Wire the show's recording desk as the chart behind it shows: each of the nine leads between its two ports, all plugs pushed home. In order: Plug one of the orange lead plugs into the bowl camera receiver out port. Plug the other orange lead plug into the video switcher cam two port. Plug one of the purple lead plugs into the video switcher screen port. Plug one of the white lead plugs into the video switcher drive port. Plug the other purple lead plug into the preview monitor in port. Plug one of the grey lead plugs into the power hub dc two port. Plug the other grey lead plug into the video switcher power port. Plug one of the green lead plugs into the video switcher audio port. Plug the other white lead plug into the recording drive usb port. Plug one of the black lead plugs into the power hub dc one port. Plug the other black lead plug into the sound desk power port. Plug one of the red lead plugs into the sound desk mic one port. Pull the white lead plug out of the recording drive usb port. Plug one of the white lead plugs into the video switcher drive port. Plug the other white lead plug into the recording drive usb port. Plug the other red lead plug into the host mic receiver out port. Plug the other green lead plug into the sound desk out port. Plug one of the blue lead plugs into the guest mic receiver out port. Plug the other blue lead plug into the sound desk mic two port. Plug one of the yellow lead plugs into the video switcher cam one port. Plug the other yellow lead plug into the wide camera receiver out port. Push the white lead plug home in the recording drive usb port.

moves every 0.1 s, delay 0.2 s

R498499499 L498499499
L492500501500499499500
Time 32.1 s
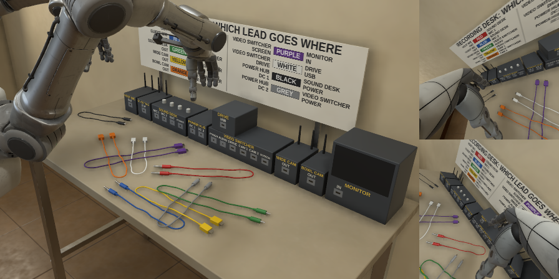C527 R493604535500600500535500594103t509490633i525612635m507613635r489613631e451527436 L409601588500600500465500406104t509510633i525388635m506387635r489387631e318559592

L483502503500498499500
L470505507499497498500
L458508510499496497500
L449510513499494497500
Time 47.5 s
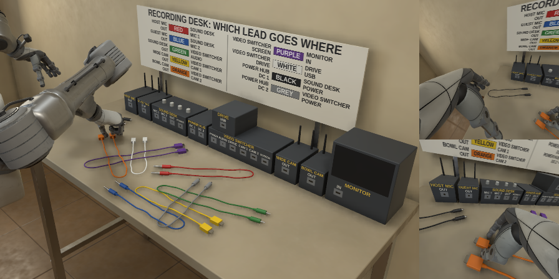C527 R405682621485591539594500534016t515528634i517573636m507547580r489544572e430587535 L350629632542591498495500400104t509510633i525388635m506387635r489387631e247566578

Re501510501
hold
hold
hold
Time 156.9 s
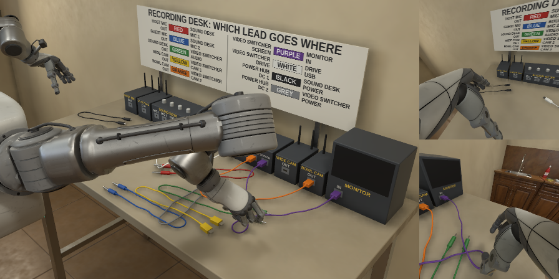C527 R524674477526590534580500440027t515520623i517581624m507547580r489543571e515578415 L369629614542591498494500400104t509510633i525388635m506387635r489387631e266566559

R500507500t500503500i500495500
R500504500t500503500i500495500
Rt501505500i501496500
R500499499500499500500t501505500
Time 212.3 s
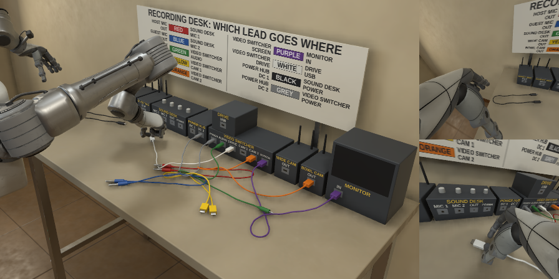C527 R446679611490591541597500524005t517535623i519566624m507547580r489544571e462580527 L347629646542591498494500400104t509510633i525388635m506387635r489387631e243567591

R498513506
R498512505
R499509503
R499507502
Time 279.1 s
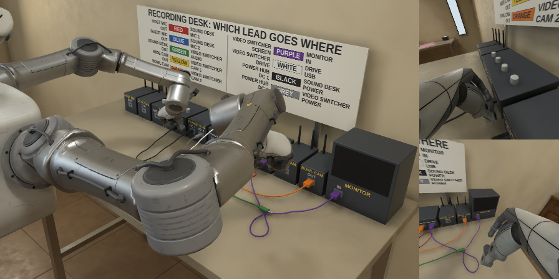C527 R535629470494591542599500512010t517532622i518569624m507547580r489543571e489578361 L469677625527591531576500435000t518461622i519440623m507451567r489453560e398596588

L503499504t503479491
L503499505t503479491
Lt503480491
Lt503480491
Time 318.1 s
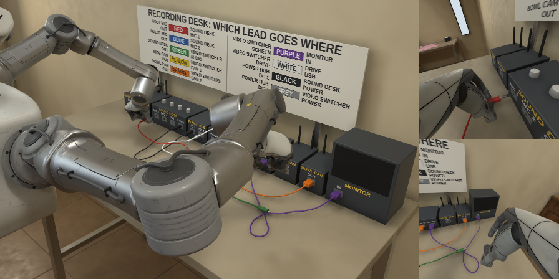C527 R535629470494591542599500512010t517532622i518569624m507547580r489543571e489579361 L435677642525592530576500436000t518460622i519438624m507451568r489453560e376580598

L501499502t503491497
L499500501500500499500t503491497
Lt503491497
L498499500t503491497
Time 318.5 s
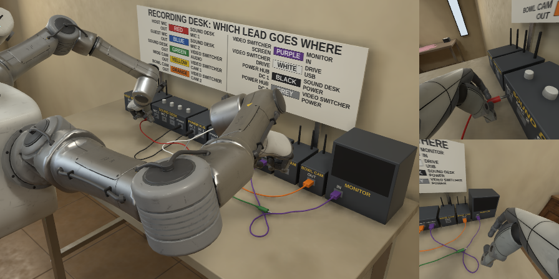C527 R535629470494591542599500512010t517532622i518569624m507547580r489543571e489579361 L437677643525592531576501435000t518460622i519438624m507451568r489453560e376581597

Lt503491497
L499499500t503491497
L502499503t503491497
L505499506t503491497
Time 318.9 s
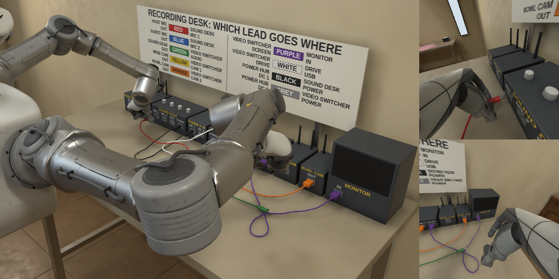C527 R535629470494591542599500512010t517532622i518569624m507547580r489543571e489579361 L437677644526592531576500435000t518460622i519438624m507451568r489453560e376581598

L506499508t503491497
L506499509t504490496i502509495
L506499508t504488495i502511494
L505499506t504486494i503513493
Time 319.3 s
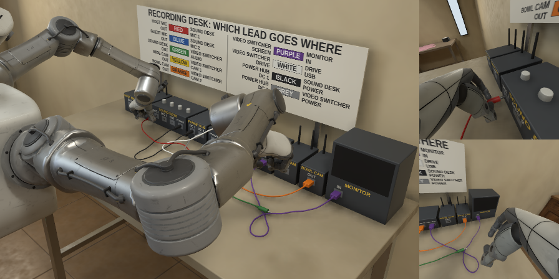C527 R535629470494591542599500512010t517532622i518569624m507547580r489543571e489579361 L439677646526592531576500435000t518460622i519438624m507451568r489453560e378582597

L504500505t504484493i503514493
L504500506t504482492i503516492
L504500506t504480491i502518490
L504500505
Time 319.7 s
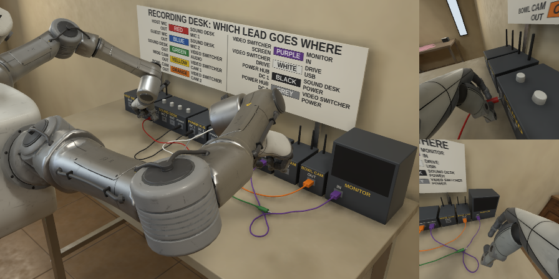C527 R535629470494591542599500512010t517532622i518569624m507547580r489543571e489579361 L440677648526592531576500435000t518460622i521439623m507451568r489453560e379584597

L503499505
L503499505
hold
hold
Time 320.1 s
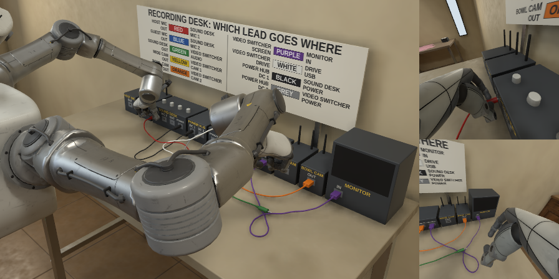C527 R535629470494591542599500512010t517532622i518569624m507547580r489543571e489579361 L442677649526592531576500435000t518460622i519439623m507451568r489453560e380585597

L500500501
L499500500
hold
hold
hold
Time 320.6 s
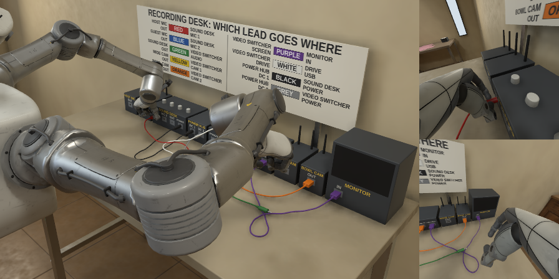C527 R535629470494591542599500512010t517532622i518569624m507547580r489543571e489579361 L442677649526592531576500435000t518460622i519439623m507451568r489453560e380584597

Lt503489495i502510495
L499500500t500499500i500501500
Lt500501500i500499500
hold
Lt500501500i500499500
L498500499t500501500i500499500
L498500499t499505500i499496500
Lt499508500i499492500m500501505r500502505
Lt499506500m500502508
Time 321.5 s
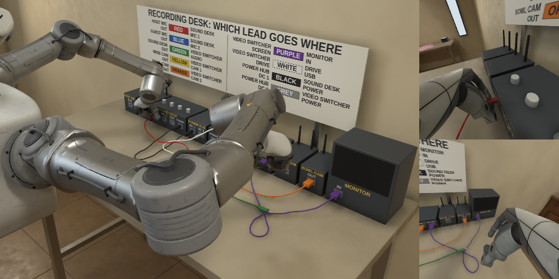C527 R535629470494591542599500512010t517532622i518569624m507547580r489543571e489579361 L442677649526592531576500435002t518462622i519436623m507451568r489453560e380584597

Li499496500m500502508r500501506
Lm500500506r500501506
Lm500500504r500501505
L498499499r500502504
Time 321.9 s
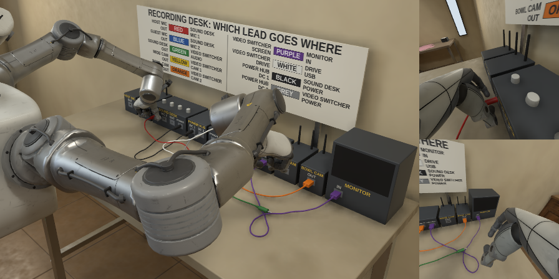C527 R535629470494591542599500512010t517532622i518569624m507547580r489543571e489579361 L442677649526592531576500435011t517469622i518429623m507453576r489455566e380584597

Lm500500502r500501502
L497495499
L495487497
L492478491
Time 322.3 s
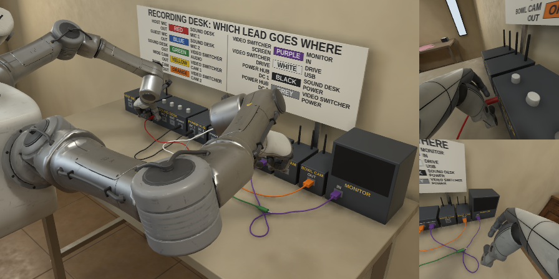C527 R535629470494591542599500512010t517532622i518569624m507547580r489543571e489579361 L442677649526592531576500435012t516469622i518429623m507453579r489457571e380584597

L487472482
L491469473499501500500
L503470463499503500500
L516473456500504500500
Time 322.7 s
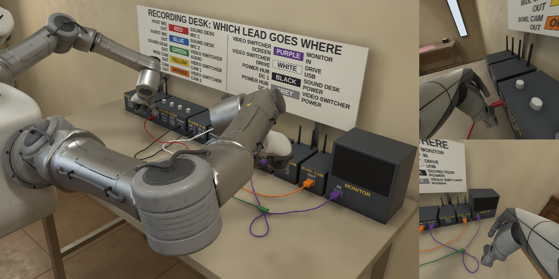C527 R535629470494591542599500512010t517532622i518569624m507547580r489543571e489579361 L439668644526591531576500435012t516469622i518429623m507453580r489457571e374574597

L524475453500504500500
L526476453500504501500
L527476453500505500500
L528478454500505500500e526486481
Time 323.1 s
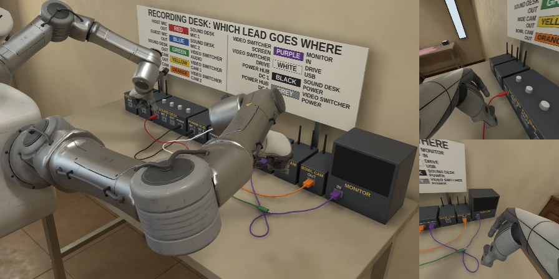C527 R535629470494591542599500512010t517532622i518569624m507547580r489543571e489579361 L446657626528591530572500431012t516469622i518429623m507453580r489457571e379566592

L532480456500505500500
L536483458500504500500
L540487461499504499500
L543490464500505499500
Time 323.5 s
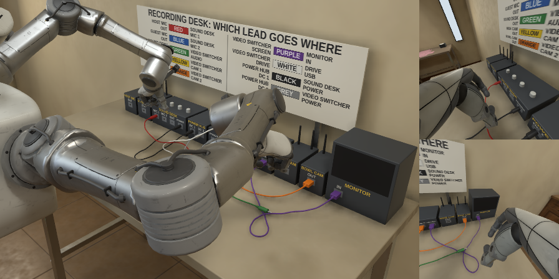C527 R535629470495591542599500512010t517532622i518569624m507547580r489543571e489579361 L459649607530591528567501426012t516469622i518429623m507453580r489457571e390561584

L546494467500505499500
L548497470500505499500
L549499472500505499500
L548502476500505499500
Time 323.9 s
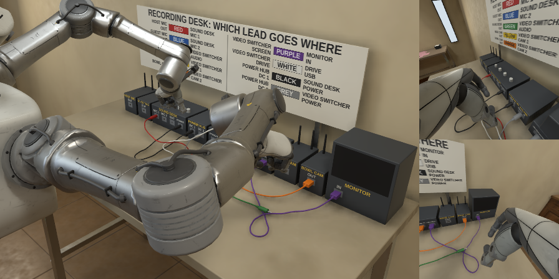C527 R535629470495591542599500512010t517532622i518569624m507547580r489543571e489578361 L478645593532591526563500422012t516469622i518429623m507453580r489457571e405564573

L544505481500504499500
L536509490501503499500
L525512499501502498500
L515513505
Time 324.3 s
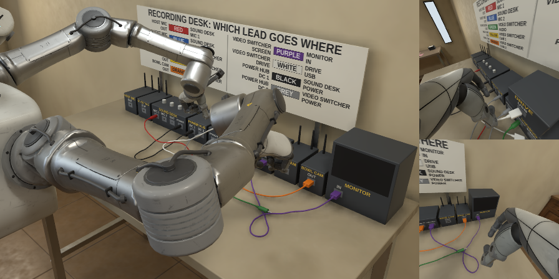C527 R535629470495591542599500512010t517532622i518569624m507547580r489543571e489578361 L498647583533591524558500419012t516469622i518429623m507453580r489457571e418572562

L507510507
L503507505
L501504503
L500502502
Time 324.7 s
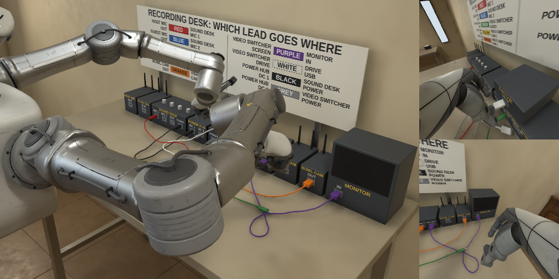C527 R535629470495591542599500512010t517532622i518569624m507547580r489543571e489578361 L504652585534591524557500418012t516469622i518429623m507453580r489457571e421578559

hold
hold
hold
L500504501
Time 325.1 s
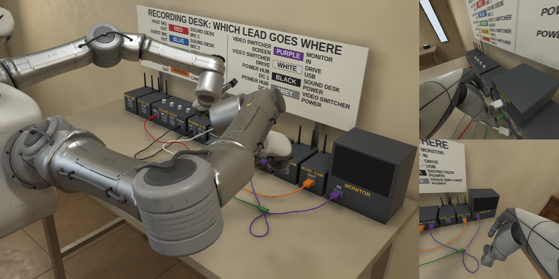C527 R535629470494591542599500512010t517532622i518569624m507547580r489543571e489578361 L505653585534591524557500418012t516469622i518429623m507453580r489457571e422579559

L502510503
L503512503
L502510503
L502507502
L501505502
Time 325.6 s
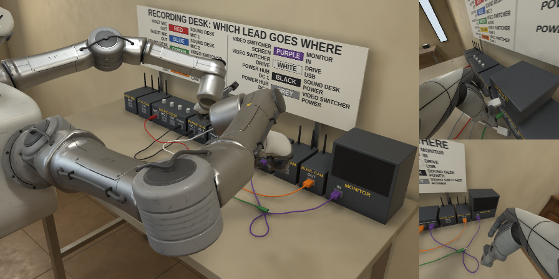C527 R535629470494591542599500512010t517532622i518569624m507547580r489543571e489578361 L507657586534591524557500418012t516469622i518429623m507453580r489457571e423583558

L500503501
L499502501
hold
hold
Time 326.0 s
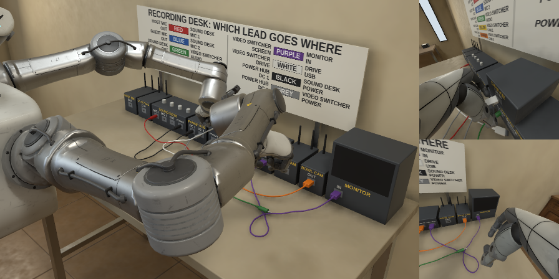C527 R535629470494591542599500512010t517532622i518569624m507547580r489543571e489578361 L508659587534591524557500418012t516469622i518429623m507453580r489457571e424585558

hold
Lt500497500i500502500
Lt501496501i501504501
Lt501496500
Lt501495500i501505500
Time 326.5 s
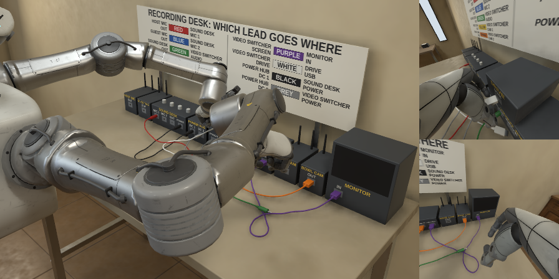C527 R535629470494591542599500512010t517532622i518569624m507547580r489543571e489578361 L508660587535591524557500418009t517467622i518430623m507453580r489457571e424585558

Lt500499500i500505500
Li500505500
Lt500496498i500504498
L498499500500501500500t501487495i502511494m500500497r500500498
Lt502479492i503517490r500500497
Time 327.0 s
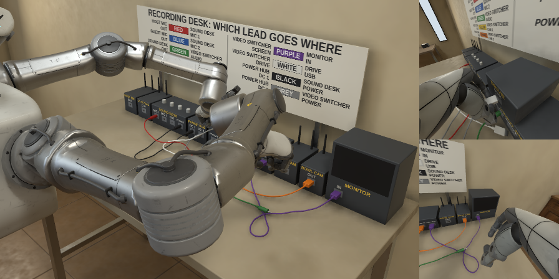C527 R535629470494591542599500512010t517532622i518569624m507547580r489543571e489578361 L508659587535591524557500418005t517465623i519435625m507453580r489457571e424585558

Lt502478492i504518490m500500496r500500497
Lt502479492i504519490m500500497r500500497
Lt502480492m500500497r500500497
Lt502480492m500500497r500500497
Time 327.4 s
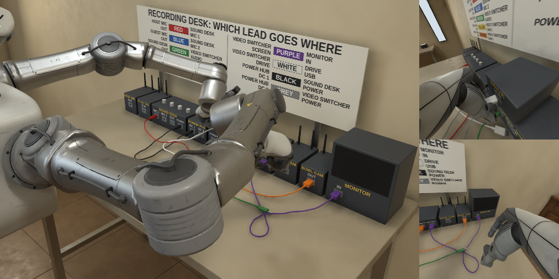C527 R535629470494591542599500512010t517532622i518569624m507547580r489543571e489578361 L508660587535591524556500417002t518462622i519436623m507453576r489457568e424585558

Lt502480492m500500497r500499497
Lt502480492m500500497r500499497
L496499498t502480492m500500497r500499497
L493499496t502480492m500500497
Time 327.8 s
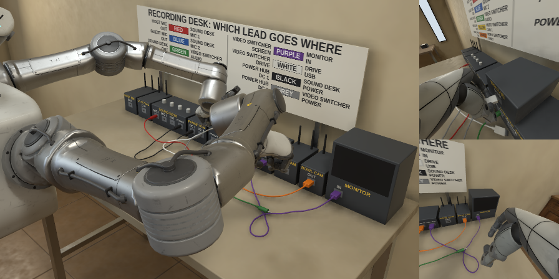C527 R535629470494591542599500512010t517532622i518569624m507547580r489543571e489578361 L508660587535591524556500417002t518462622i519436623m507453572r489456564e424585558

L490499493t502480492i504519489m500499497r500499498
L486498490t502480492
L482496488500499500500t501480492m500499499r500498499
L477496486500498500500t501480492
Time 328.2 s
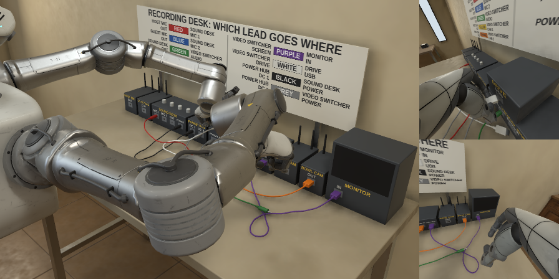C527 R535629470494591542599500512010t517532622i518569624m507547580r489543571e489579361 L506660585535591524556500417002t518462622i519436623m507452568r489455561e422582560

L469497486500493500500t501480492
L458498491500485500500t501480492
L451499495499479500500t501480492
L447499497499476501500t501480492
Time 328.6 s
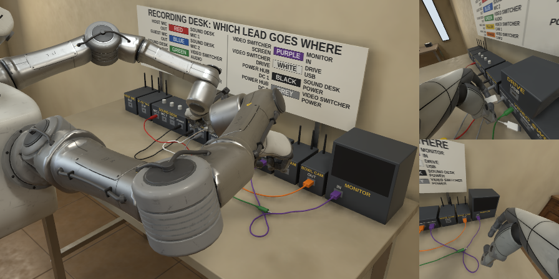C527 R535629470494591542599500512010t517532622i518569624m507547580r489543571e489578361 L495659580534590527562500421002t518462622i519436623m507452568r489453560e418576563

L446499498499474501500t501480492e490495511
L446499498500474501500t501480492e488497513
L446499498500474501500t501480492
L445501500499474502500t501480492
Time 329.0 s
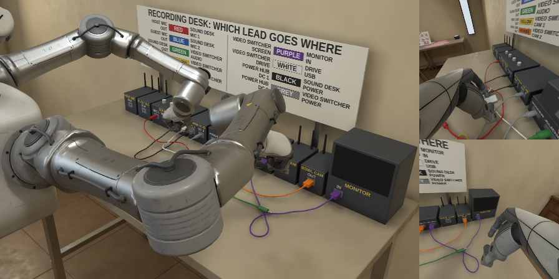C527 R535629470494591542599500512010t517532622i518569624m507547580r489543571e489579361 L473658579524590536585499447002t518462622i519436623m507452568r489453560e412573570

L446503502499474502500t501480492e483499517
L447505504499475501500t501480492e483495515
L448507506499475501500t501480492e480499518
L449509508499476501500t501480492
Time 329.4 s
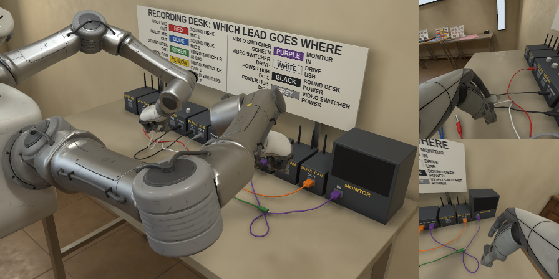C527 R535629470494591542599500512010t517532622i518569624m507547580r489543571e489579361 L451659580509590542598499480002t518462622i519436623m507452568r489453560e404571577

L450512510499476501500t501480492
L450513511499476501500t501480492
L451514512500477501500t501480492
L451514512500477501500t501480492
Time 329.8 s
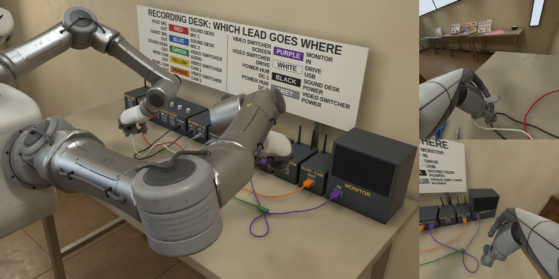C527 R535629470494591542599500512010t517532622i518569624m507547580r489543571e489579361 L430663583495591542599499513002t518462622i519436623m507452568r489453560e392573588

L451514512499477500500t501480492
L451513513499477500500t501480492
L451514513500478500500t501480492
L451513513500479501500t501480492
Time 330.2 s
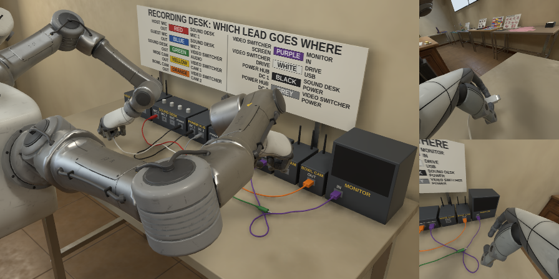C527 R535629470494591542599500512010t517532622i518569624m507547580r489543571e489579361 L410669588482591538590499544002t518462622i519436623m507452568r489453560e376577597

L454511514499481500500t501480492
L458510515499485500500t501480492
L463508515500488500500t501480492
L466506514500490501500t501480492
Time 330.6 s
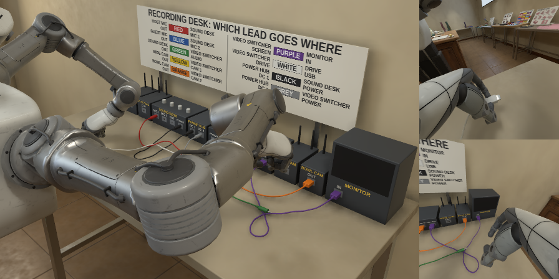C527 R535629470494591542599500512010t517532622i518569624m507547580r489543571e489579361 L390674593472591531573500568002t518462622i519436623m507452568r489453560e358580603

L467505515500492500500t501480492
L468505516500493500500t501480492
L468504517500494500500t501480492
L469503517500494500500t501480492
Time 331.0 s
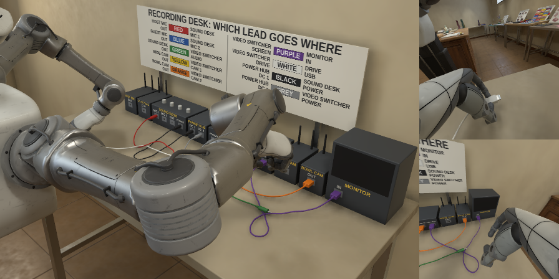C527 R535629470494591542599500512010t517532622i518569624m507547580r489543571e489579361 L376677599467591527563500577002t518462622i519436623m507452568r489453560e345581604

L468504516500495500500t501480492
L469504516500495500500t501480492
L469504517501494500500t500480492
L468504517501494501500t500480492
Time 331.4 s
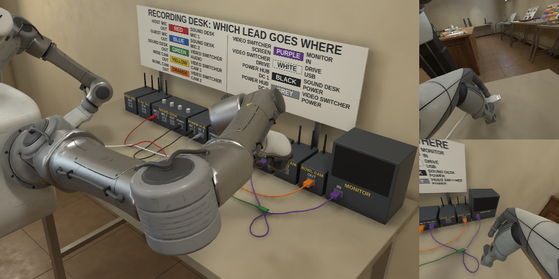C527 R535629470494591542599500512010t517532622i518569624m507547580r489543571e489579361 L363679606465591524557500582002t518462622i519436623m507452568r489453560e333582604

L468504516500494501500t500480492
L469503517500494500500t500480492
L471503515500495500500t500480492
L476503512501496500500t500480492e489501498
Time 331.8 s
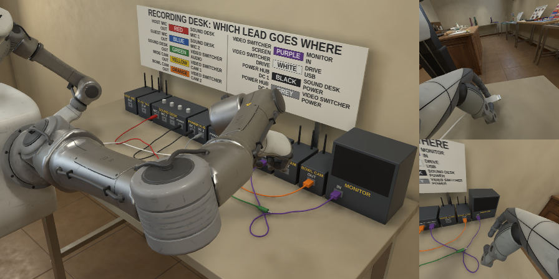C527 R535629470494591542599500512010t517532622i518569624m507547580r489543571e489579361 L350681613463591520549501587002t518462622i519436623m507452568r489453560e324583603

L482502509501497500500t500480492
L487501507t500480492
L491500504500499500500t500480492
L494500502500499500500t500480492
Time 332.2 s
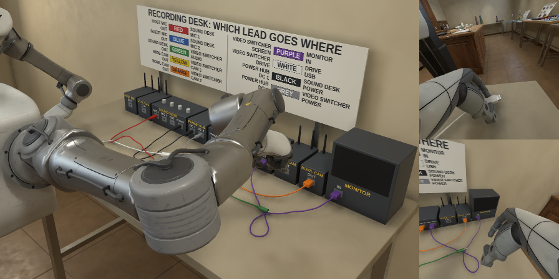C527 R535629470495591542599500512010t517532622i518569624m507547580r489543571e489578361 L341682618462591519544500590002t518462622i519436623m507452568r489453560e319583602

Lt500480492
Lt500480492
L499499500t500480492
Lt500480492
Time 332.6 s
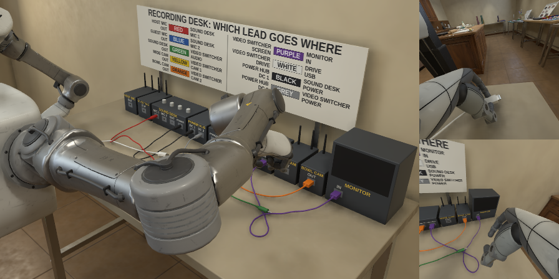C527 R535629470495591542599500512010t517532622i518569624m507547580r489543571e489578361 L339683619462591518543500590002t518462622i519436623m507452568r489453560e318583602

Lt500480492
L499502499t500480492i504520489
L499505499t500480492
L500507499t500480492
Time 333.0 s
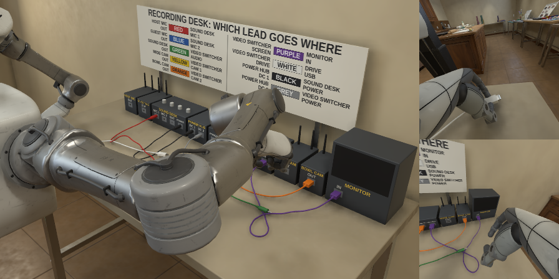C527 R535629470495591542599500512010t517532622i518569624m507547580r489543571e489578361 L339683619462591518543500590002t518462622i519436623m507452568r489453560e318583602

L500505499t500480492
Lt500480492
L499500499t500480492
Lt500480492
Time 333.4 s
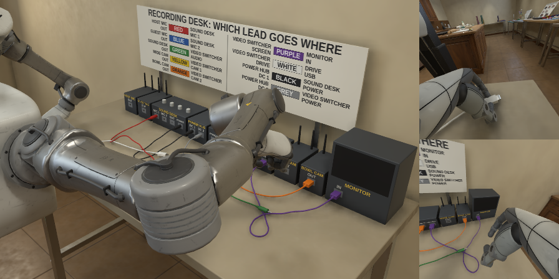C527 R535629470495591542599500512010t517532622i518569624m507547580r489543571e489578361 L339685619462591518543500590002t518462622i519436623m507452568r489453560e319585602

Lt500480492
Lt500480492
Lt500480492
Lt500480492
L500500499t500480492
Lt500480492
Lt499480492
Lt499480492
Lt499480492
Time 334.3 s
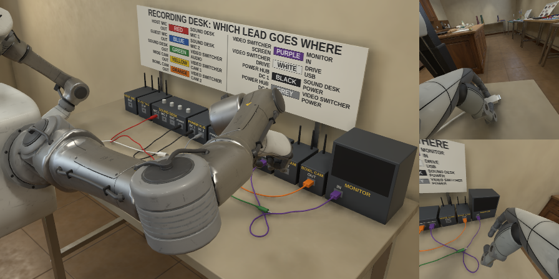C527 R535629470495591542599500512010t517532622i518569624m507547580r489543571e489578361 L339685619462591518543500590002t518462622i519436623m507452568r489453560e319585602

Lt500482493i504518490
Lt500492497i502509496
Lt500501500i500501500
Li500499500
hold
Lt500500499i500499500
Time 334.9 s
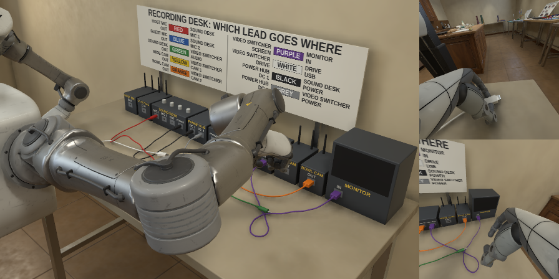C527 R535629470495591542599500512010t517532622i518569624m507547580r489543571e489579361 L339685619462591518543500590005t517465622i518435624m507452568r489453560e319585602

Lt500501500i500499500
Lt499505500i499495499m500500502r500501502
Lt499506500i499495499m500501506r500502505
Lt499504501m500500506r500503507
